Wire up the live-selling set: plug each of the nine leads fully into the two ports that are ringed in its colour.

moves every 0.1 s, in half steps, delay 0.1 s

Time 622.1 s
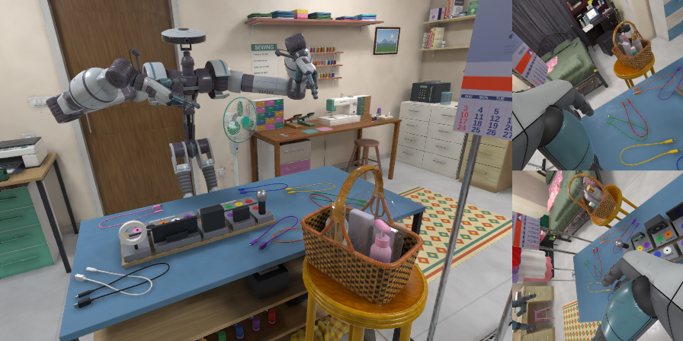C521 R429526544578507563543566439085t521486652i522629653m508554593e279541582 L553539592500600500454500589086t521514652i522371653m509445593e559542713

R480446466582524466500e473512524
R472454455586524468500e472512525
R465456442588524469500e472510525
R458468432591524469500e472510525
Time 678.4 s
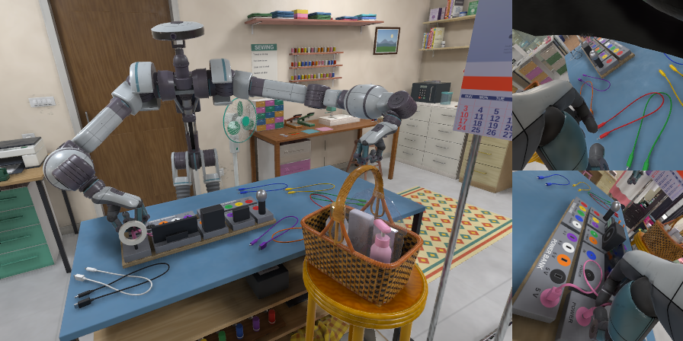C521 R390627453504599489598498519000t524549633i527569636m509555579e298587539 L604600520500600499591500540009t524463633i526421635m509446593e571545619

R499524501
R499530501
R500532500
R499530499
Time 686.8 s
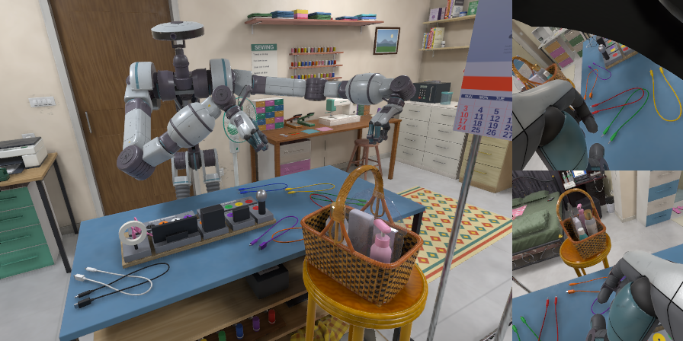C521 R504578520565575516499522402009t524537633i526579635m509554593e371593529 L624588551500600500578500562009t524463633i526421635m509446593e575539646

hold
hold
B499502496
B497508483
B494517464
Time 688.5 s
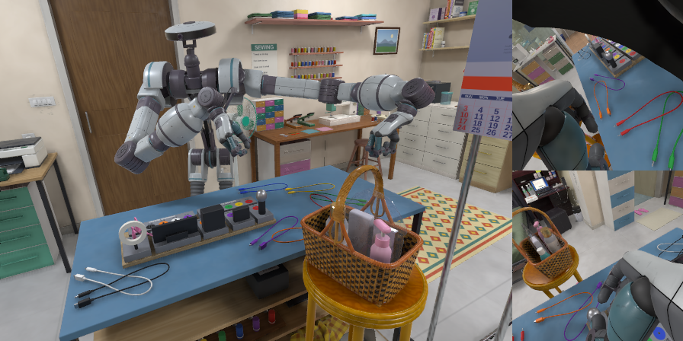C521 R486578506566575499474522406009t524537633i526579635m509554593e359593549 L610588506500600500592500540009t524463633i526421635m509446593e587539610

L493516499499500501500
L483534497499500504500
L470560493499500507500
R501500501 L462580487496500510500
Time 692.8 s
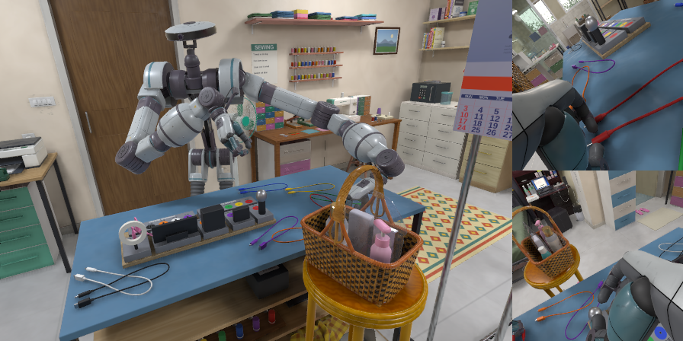C521 R487578506566575499474522406009t524537633i526579635m509554593e360593549 L583645496489599495592512538009t524462633i526421635m509446593e578566604

Li500501500
Lt500497500i500504500
Lt500496500i500505500
Lt500496500i501505500
Lt500497500i501505500
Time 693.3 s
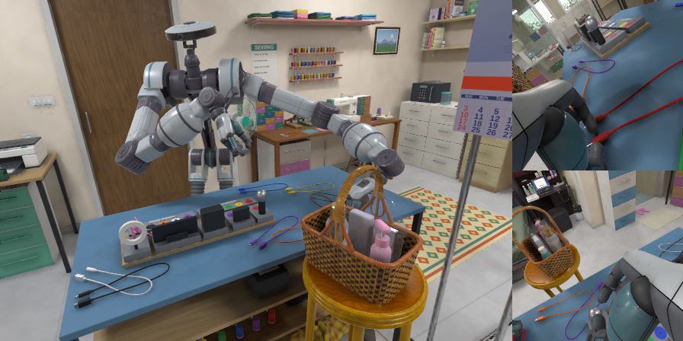C521 R487578506566575499474522406009t524537633i526579635m509554593e360593549 L583645496489599495591513538005t524460633i526424635m509446593e578566604

Lt500497500i501505500
Lt500497500i500505500
Lt500497500i500505500
Lt500496500i500502500
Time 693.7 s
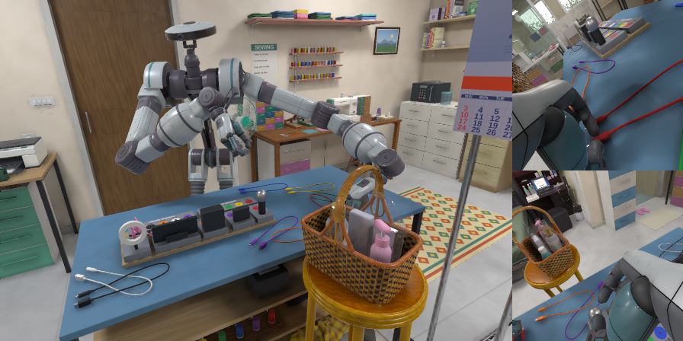C521 R487578506566575499474522406009t524537633i526579635m509554593e360593549 L583645496488599495591513538000t524457633i527430635m509446593e578566604

L500502500501500499500t500499499i500501499
Lt501498498i501503498m500500496
hold
Lt501496498i501504498m500500496
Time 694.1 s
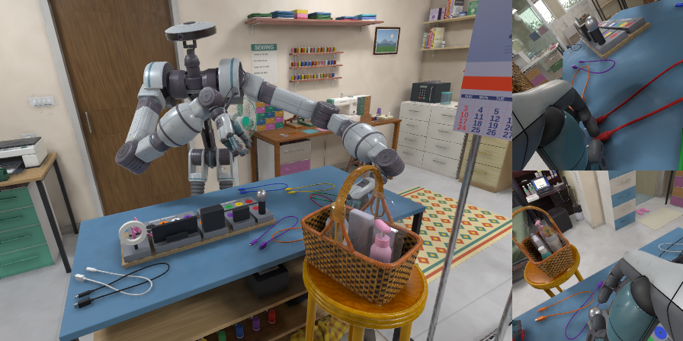C521 R487578506566575499474522406009t524537633i526579635m509554593e360593549 L583645496489599495591512539000t524456633i527431635m509446591e578566604

Lm500500496
Lm500500496
Lt500496499m500500496
L500504500m500500496
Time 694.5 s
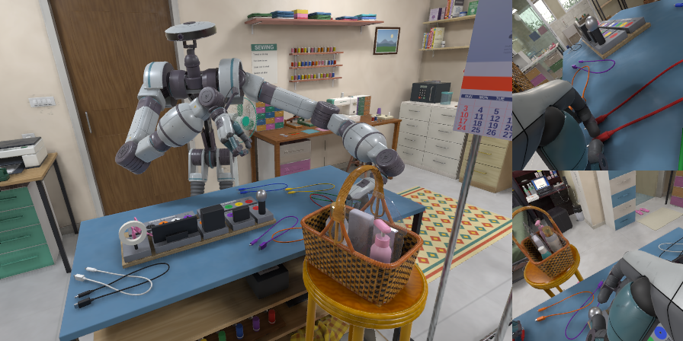C521 R487578506566575499474522406009t524537633i526579635m509554593e360593549 L583645496489599495591512539000t524456633i528431635m509445586e578566604

hold
L500502500m500499497
hold
hold
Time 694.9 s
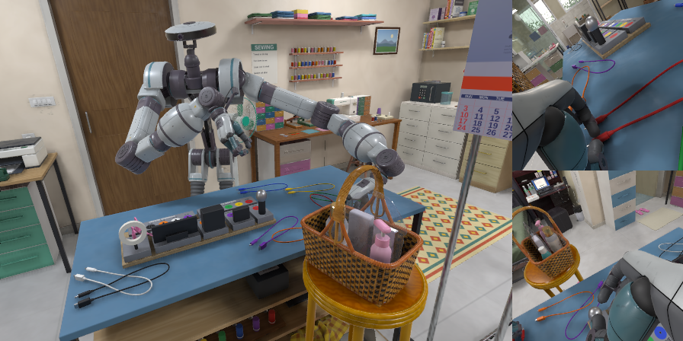C521 R487578506566575499474522406009t524537633i526579635m509554593e360593549 L583645496489599495591512539000t524456633i528431635m509445581e578566604

hold
Le494516500
Le489530503
Le486536503
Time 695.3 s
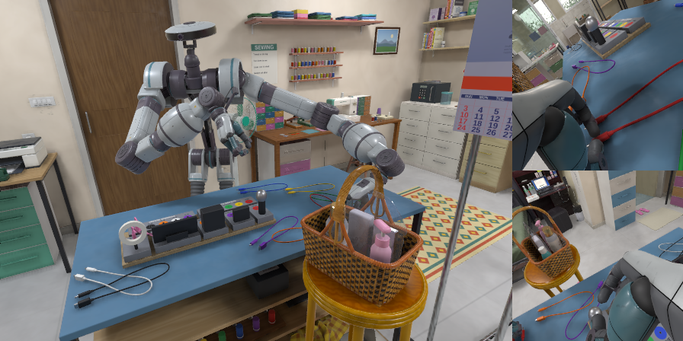C521 R487578506566575499474522406009t524537633i526579635m509554593e360593549 L583645496489599495591512538000t524456633i528431635m509444581e578567604

Le486536503
Le484536501
Le483536500
hold
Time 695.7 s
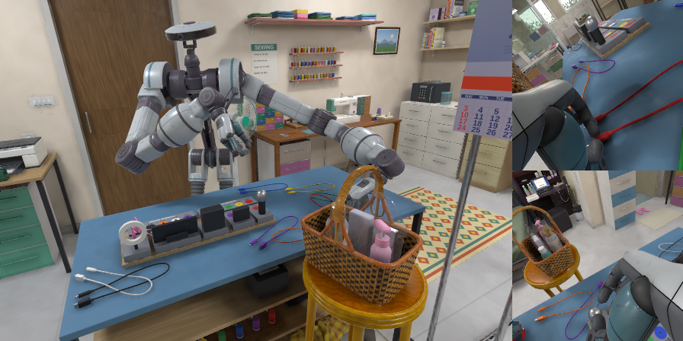C521 R487578506566575499474522406009t524537633i526579635m509554593e360593549 L583645496489599495592512538000t524456633i528431635m509444581e575574604

hold
L501498501
R503502500 L501484501t501495498i501506498
R506506500 L496464501t501494497i501506497m500500499
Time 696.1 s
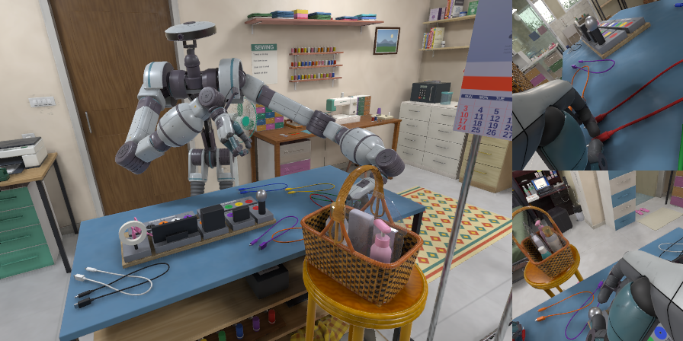C521 R487578506566575499474522406009t524537633i526579635m509554593e360593549 L583645496489599495592512538000t524456633i528431635m509444581e574577605

R507510501 L473442504503498500500i501507497m500500498
R510514501 L446434508507494501500t501493497
R511514503 L417432510520480503500
R514516503 L397434510534464506500
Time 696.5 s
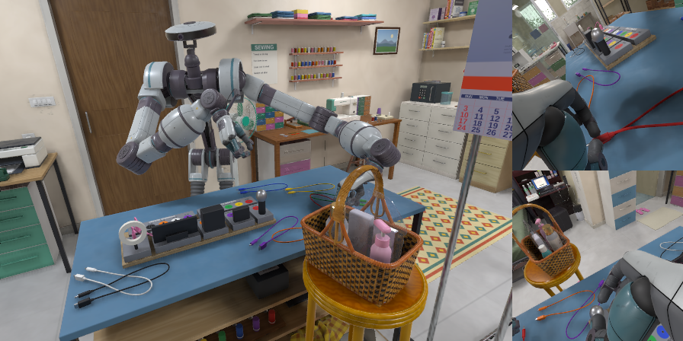C521 R488580506566575499474522406009t524537633i526579635m509554593e361594550 L576634497489599499590510542000t524456633i527431636m509444579e577572609

R516516501 L388438510542456509500
R517518500 L388442510544456513500
R517516500 L388446510542456517500
R516518501 L390446511542454520500e510476504
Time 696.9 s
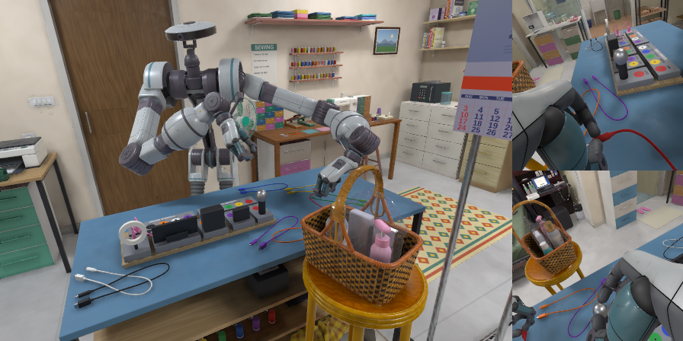C521 R492583507566575499474522406009t524537633i526579635m509554593e363595551 L553621500481595523574499567000t524456633i527431636m509444579e581565613

R514516500 L391444512541454524500e510476507
R514518500 L391444512538454527500e510476513
R516516499 L391444515534454531500
R517516500 L394448515532456533500
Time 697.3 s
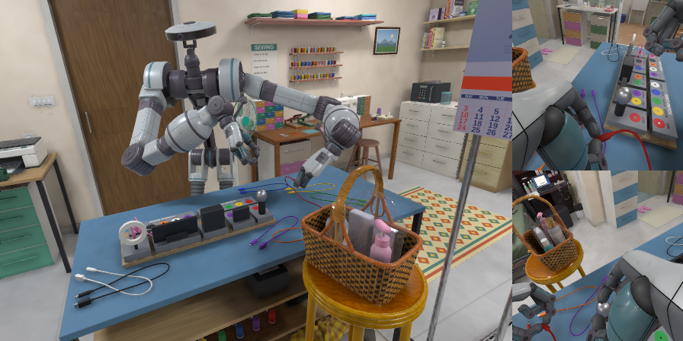C521 R495587507566575499474522406009t524537633i526579635m509554593e365596552 L530610503457582538550487585000t524456633i527431636m509444579e583560615

R514514500 L405454515528460531500
R514512500 L419460513523464528500
R510508499 L443472511514474523500e513472524
R506506500e501498496 L465482507507482516500
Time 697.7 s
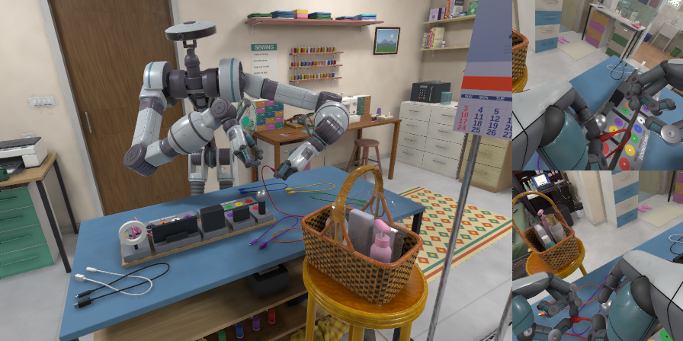C521 R498590507566575500475522406009t524537633i526579635m509554593e368597552 L509600507432563536529478593000t524456633i527431636m509444579e586554620

L484492501
L494496497501496504500
hold
hold
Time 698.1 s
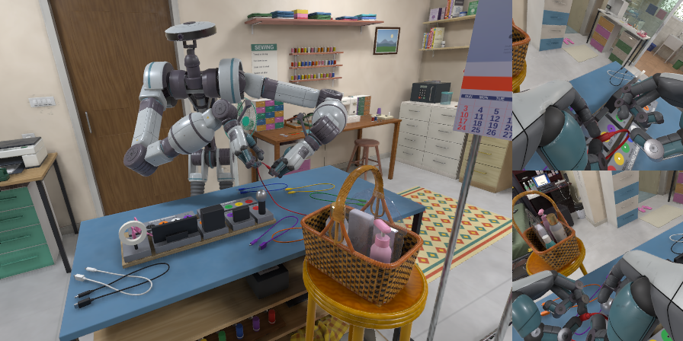C521 R498590507566575499474522406009t524537633i526579635m509554593e367597552 L507599507428560534526478594000t524456633i527431636m509444579e587552621

L501500501
hold
hold
hold
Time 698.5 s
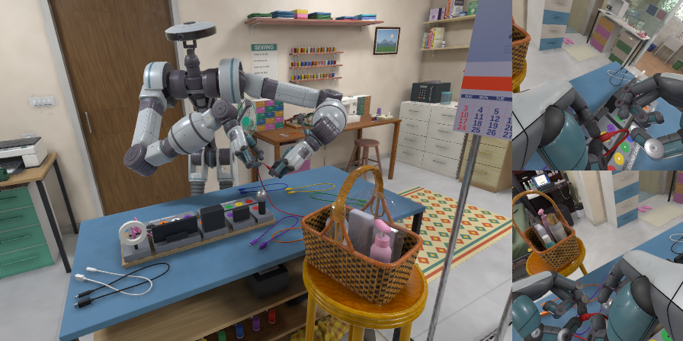C521 R498590507566575499474522406009t524537633i526579635m509554593e367597552 L507599507428560534526478594000t524456633i527431636m509444579e587553621

hold
hold
hold
hold
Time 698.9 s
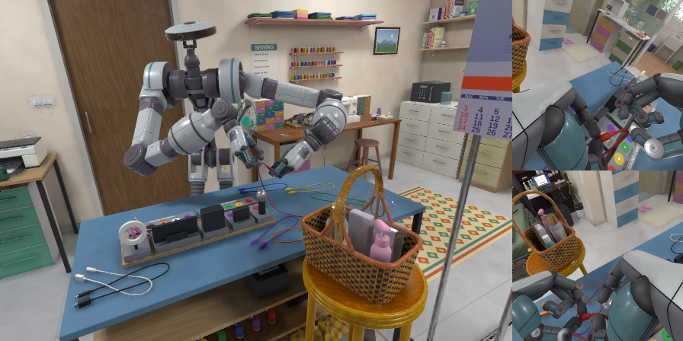C521 R498590507566575499474522406009t524537633i526579635m509554593e367597552 L507599507428560534526478594000t524456633i527431636m509444579e587553621

hold
R507506501499504496500
R514512503496506493500
R518518504494506492500 L500500500
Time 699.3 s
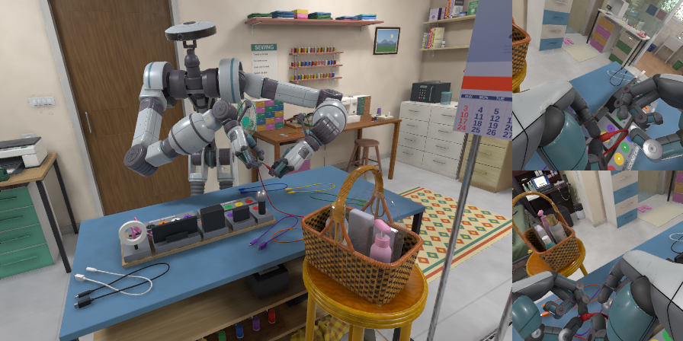C521 R499591507568574498473522406009t524537633i526579635m509554593e367597552 L507599507428560534526478594000t524456633i527431636m509444579e587552621

R518516501496504493500
R517516500
R513512499
R507506499
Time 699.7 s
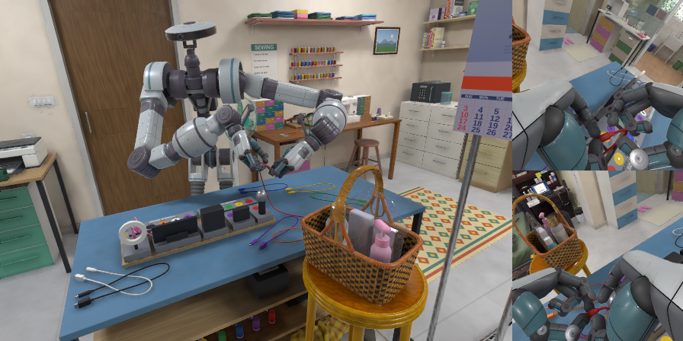C521 R503594507570571495472521406009t524537633i526579635m509554593e370601555 L507599507428560534526478594000t524456633i527431636m509444579e587553621

hold
Lt501494498i501507496
Rm499500500
hold
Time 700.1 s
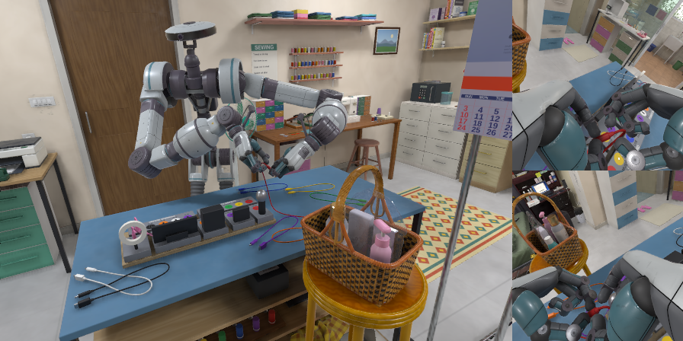C521 R503594507570571495472521406009t524537633i526579635m509554593e370601555 L507599507428560534526478594000t524456633i527431636m509444579e587553621

Rt500501500
Rt500504500i500497500
Rt500505500i500495500
Rm501500500
Ri501495500
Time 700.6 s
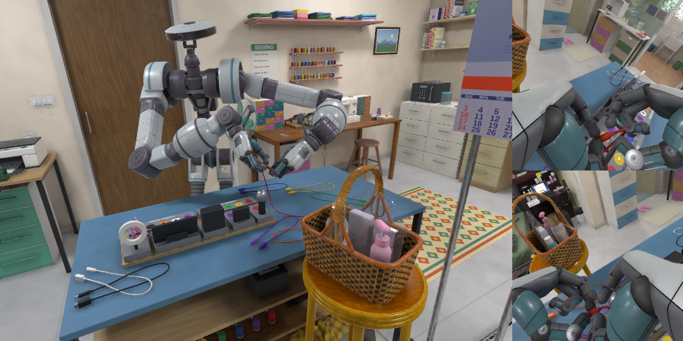C521 R503594507570571495472521406005t524540633i526577635m508554593e370601555 L507599507428560534526478594000t524456633i527431636m509444579e587553621

Rt500502500i501495500
Rt500502500i501495500
Rt500503500i500495500
Rt500504500i500495500
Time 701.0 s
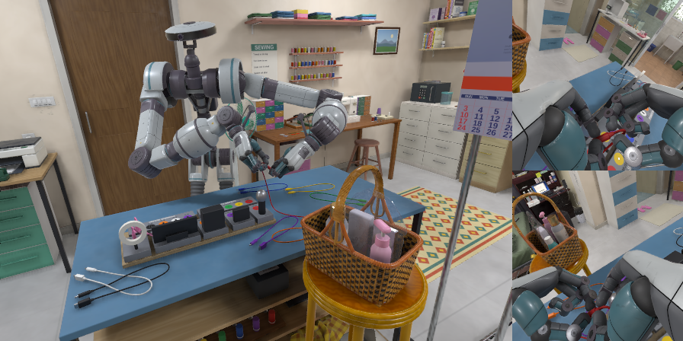C521 R503594507570571495472521406000t524543633i527571635m509554593e370601555 L507599507428560534526478594000t524456633i527431636m509444579e587553621

Rt500504500i500498500
Rt500504500i500501500
Rt500504500
Rt500505500
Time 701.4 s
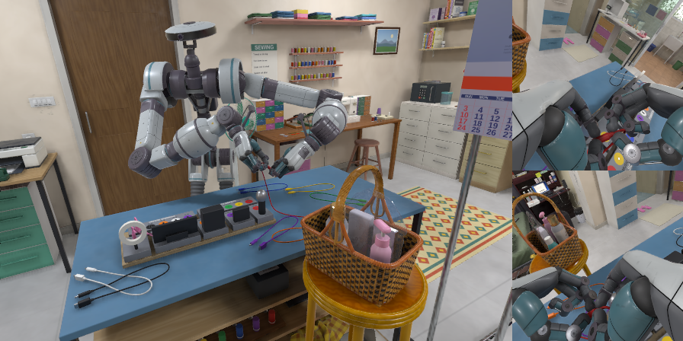C521 R503594507570571495472521406000t524546634i527569636m509554593e370601555 L507599507428560534526478594000t524456633i527431636m509444579e587553621

Rt500500499
R500502500t500502498i500496498m500500499
Rt501503498i501495498m500500497
Ri501495498m500499496
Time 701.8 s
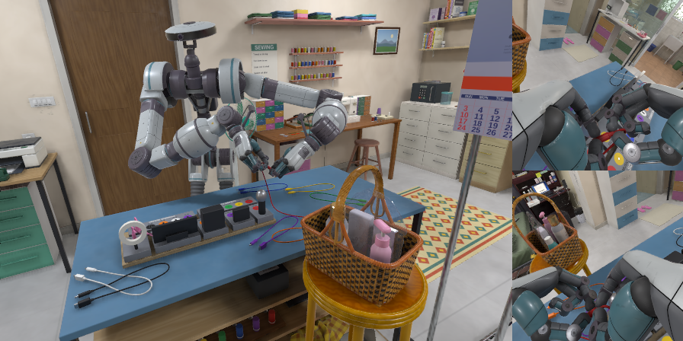C521 R503594507570571495472521406000t524548633i527570635m509554592e370601555 L507599507428560534526478594000t524456634i527431636m509444579e587553621

Rt501505498i501495498m500500496
Ri501494498m500500496
Rt500506497i501494497m500500496
Ri501493497m500500496
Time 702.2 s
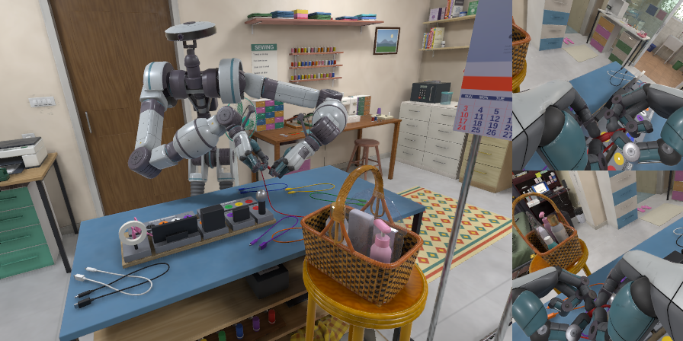C521 R503594507570571495472521406000t524548633i527569636m509554588e370601555 L507599507428560534526478594000t524456634i527431636m509444579e587553621

Rm500500496
Rt501506497m500500496 Lt501496499i501505497
Rm500500496 Lt500499500i500502499
Rm500501497 Lt500501500i500499500
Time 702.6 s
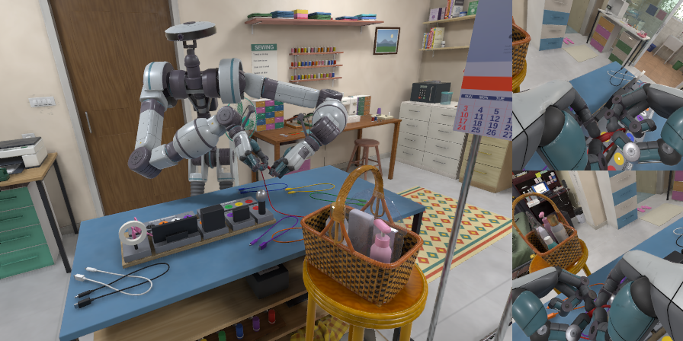C521 R503594507570571495472521406000t524548633i527569636m509554582e370601555 L507599507428560534526478594000t524456634i527431636m509444579e587553621

hold
Lt500501500i500498500
Lt501501500
Lt500504500i499496500
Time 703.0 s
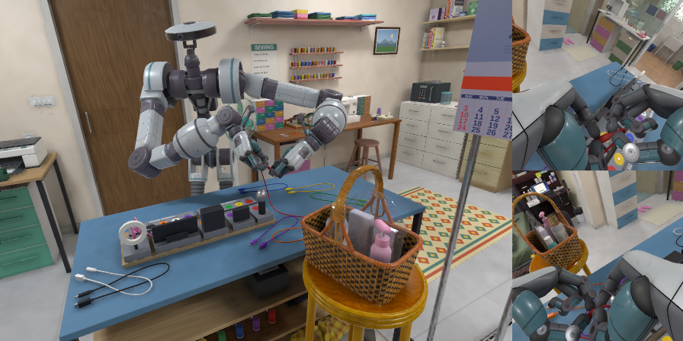C521 R503594507570571495472521406000t524548633i527569636m509555580e370601555 L507599507428560534526478594000t524457634i527430636m509444579e587552621

Lt500508500i499492500m500501505
Ri501495497m500501499 Lt500509500i499492500m500500507
Rt501505498 Lt500505499i499495499m500500507
Rt500503499i500497499m500501500 Lt500500499m500500507
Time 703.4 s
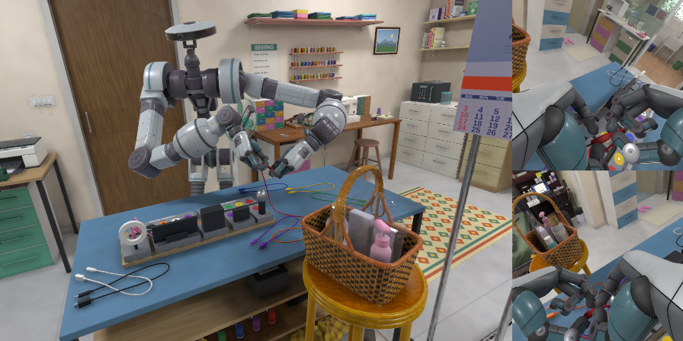C521 R503594507570571495472521406000t524548633i527569636m509555579e370601555 L507599507428560534526478594010t524464634i526423636m509445583e587553621

Rm500499502 Lt500497500m500501506
Rm500499503 Lm500501505
Lm500500503
L504500499
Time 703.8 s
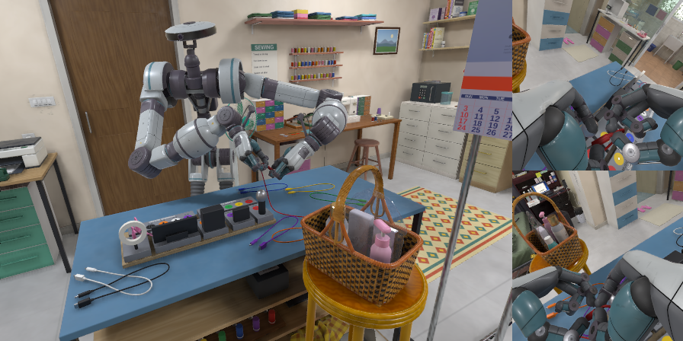C521 R503594507570571495472521406000t524548634i527569636m509555581e370601555 L507599507428560534526478594010t524464633i526421635m509446591e587553621

Ri501496498 L518498493
L540498489
Rt501504498 L567510485499500496500
L583522485496500493500
